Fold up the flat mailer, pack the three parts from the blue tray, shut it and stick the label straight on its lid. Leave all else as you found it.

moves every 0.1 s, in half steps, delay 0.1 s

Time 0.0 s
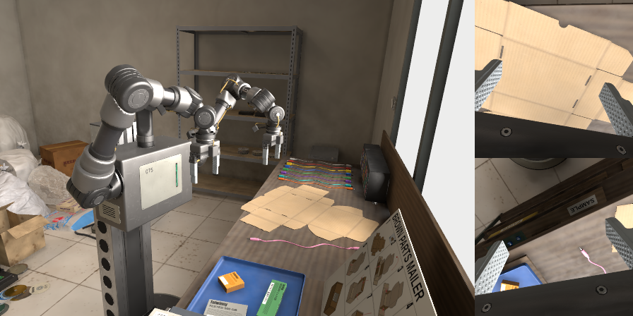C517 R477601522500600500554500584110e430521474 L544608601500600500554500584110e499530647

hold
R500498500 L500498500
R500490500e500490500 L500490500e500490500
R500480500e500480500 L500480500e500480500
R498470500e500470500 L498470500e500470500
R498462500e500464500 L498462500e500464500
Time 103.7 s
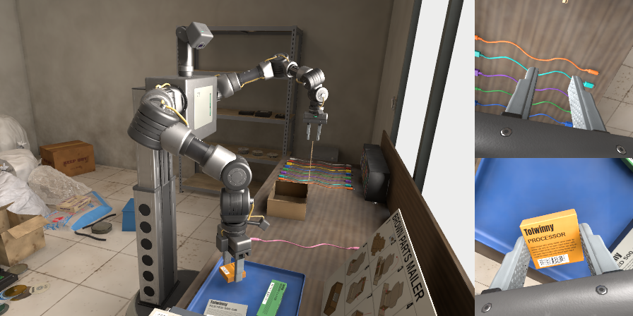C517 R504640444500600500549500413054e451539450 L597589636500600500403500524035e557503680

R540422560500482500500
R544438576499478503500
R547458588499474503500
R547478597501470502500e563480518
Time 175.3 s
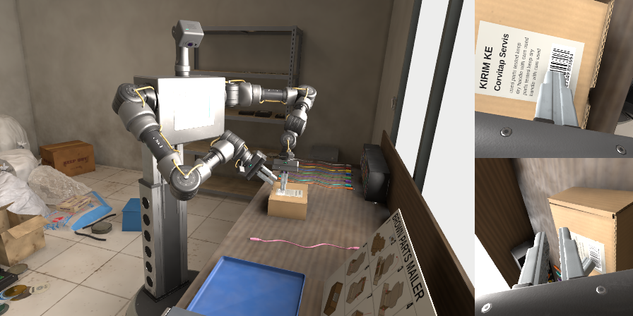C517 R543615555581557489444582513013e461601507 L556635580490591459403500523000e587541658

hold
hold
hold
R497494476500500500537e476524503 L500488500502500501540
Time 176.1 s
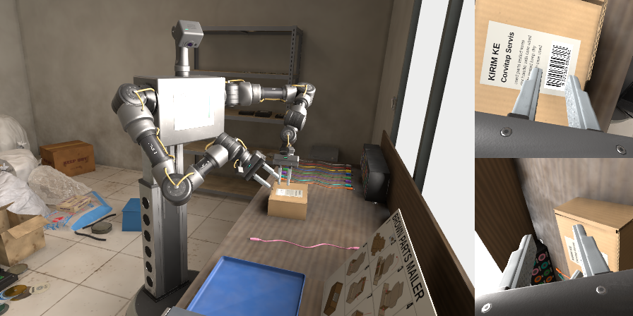C517 R541613547581558489444582513049e454608510 L557628583491591459403500523034e586538662

R493488474e475540548 L520458590
R495490475e482534553 L522460594
R495490475e490528556 L521458593
R494492477e495524562 L518460589
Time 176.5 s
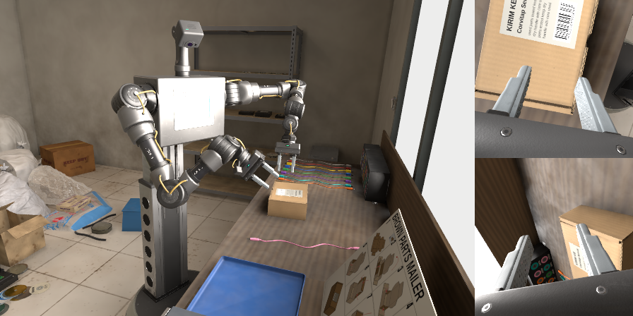C517 R540611541581558489444582513050e449616519 L561619602491590458403500522050e579534684

R493494478e499520564 L519462584
R496498488e500512543 L515470568
R499500494e499504516 L511480548
Re501500503 L506490523
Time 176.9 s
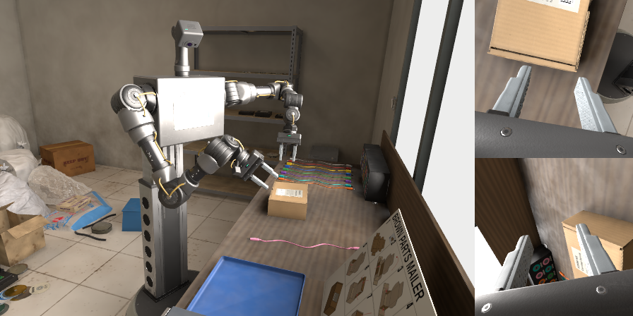C517 R539610538581557489444582513050e448620531 L564611618491590458403500522050e567538705

R499500497e500498500
Re500498500 L501500498
hold
L499500502
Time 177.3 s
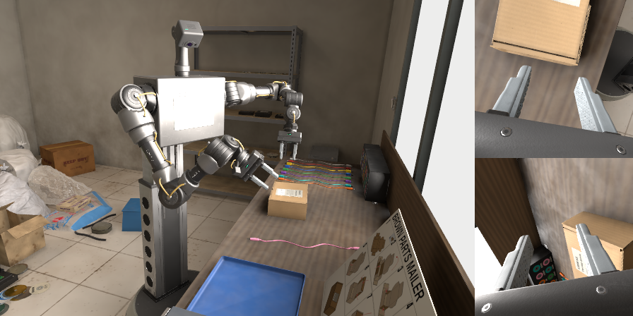C517 R539610538581557489444582513050e448620531 L565611619491591459403500522050e564539708

hold
hold
hold
hold
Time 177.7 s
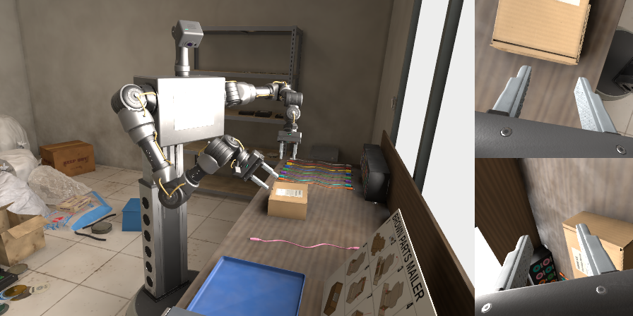C517 R539610538581557489444582513050e448620531 L565611619491591459403500522050e564539708

hold
hold
L501498498
hold
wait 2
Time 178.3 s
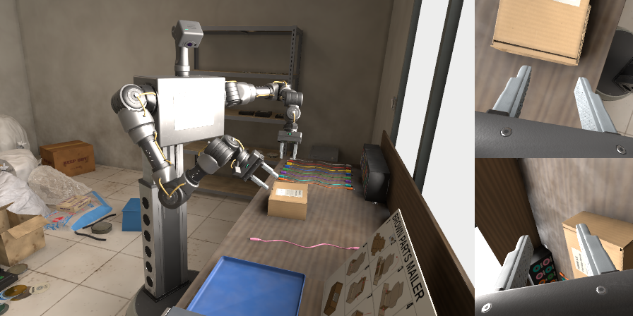C517 R539610538581557489444582513050e448620531 L565610619491591459403500522050e565539708

hold
hold
hold
hold
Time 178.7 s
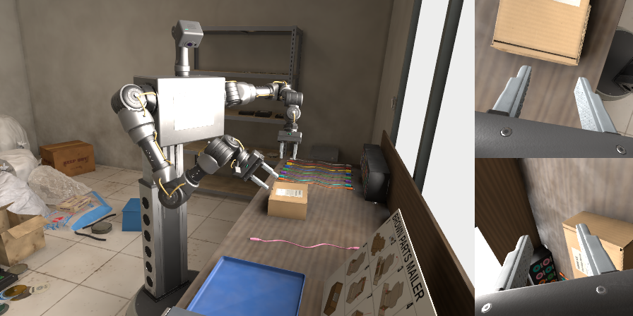C517 R539610538581557489444582513050e448620531 L565610619491591459403500522050e565539708

hold
hold
hold
hold
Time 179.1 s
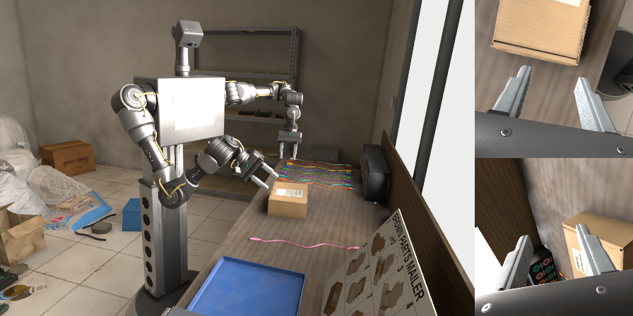C517 R539610538581557489444582513050e448620531 L565610619491591459403500522050e565539708

done
